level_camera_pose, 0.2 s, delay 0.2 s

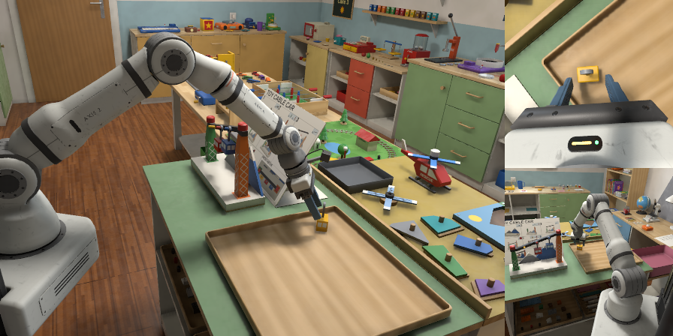R 203 600 997, 47 88 -8, -18 0 -98, 58. Base. Camera 668, 2 43 90, 100 -4 0
R551650499547588492482500402058 B500500500

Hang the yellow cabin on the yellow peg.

R551651499
